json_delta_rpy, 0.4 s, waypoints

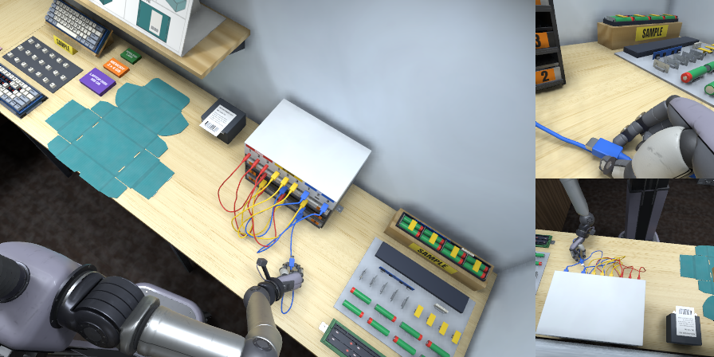R 379 -453 13, 67 18 -72, 26 -97 0, 6, tips 13 26 104, 13 51 105, 6 37 56, -8 35 50. Base. Camera 81 -424 1130, 44 12 -89, 36 -93 5

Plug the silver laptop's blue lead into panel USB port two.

{"arm": {"position": {"x": -0.1, "y": -0.1, "z": -2.6}, "rotation": {"roll": 0.0, "pitch": 0.1, "yaw": 0.0}, "grip": 0.00, "thumb": {"thumb_x": -1.0, "thumb_y": 3.2, "thumb_z": -0.4}, "index": {"index_x": 0.0, "index_y": -2.0, "index_z": 0.0}, "middle": {"middle_x": -0.5, "middle_y": 0.0, "middle_z": 0.6}, "ring": {"ring_x": 0.0, "ring_y": 0.0, "ring_z": 0.1}}}
